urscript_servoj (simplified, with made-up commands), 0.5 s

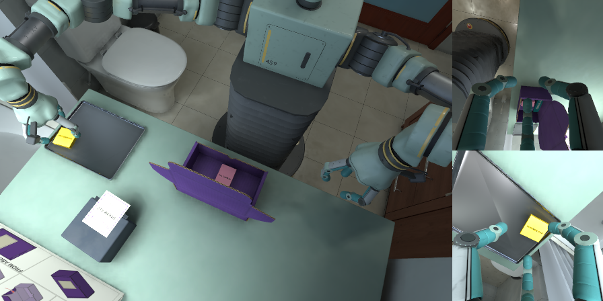R joints 119 52 -125 57 -105 110 -132, 544 -517 75, 0 1 -100, 10 -100 -1, 77, tips 0 -46 147, 40 23 146, -40 23 146. L joints 118 50 -88 109 -103 117 61, 434 216 177, 8 -18 -98, 79 61 -4, 44, tips 0 30 147, 26 -15 147, -26 -15 147. Torso joints 252. Base. Camera 702 17 745, -38 -11 -92, -37 93 4
right: servoj([2.0778, 0.9048, -2.1748, 0.9936, -1.8312, 1.9272, -2.2960])
right: rq_move(117)
right: set_thumb([0.000, -0.046, 0.147])
right: set_index([0.040, 0.023, 0.146])
right: set_middle([-0.040, 0.023, 0.146])
left: servoj([2.0660, 0.8797, -1.5307, 1.9007, -1.7992, 2.0398, 1.0714])
left: rq_move(177)
left: set_thumb([0.000, 0.030, 0.147])
left: set_index([0.026, -0.015, 0.147])
left: set_middle([-0.026, -0.015, 0.147])
set_torso([0.252])
set_base([0.000, 0.000, 0.0000])

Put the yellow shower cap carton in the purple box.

right: servoj([2.0577, 0.9106, -2.1719, 0.9790, -1.8306, 1.9028, -2.3125])
right: set_index([0.041, 0.023, 0.146])
left: set_thumb([0.000, 0.029, 0.147])
left: set_middle([-0.026, -0.015, 0.146])
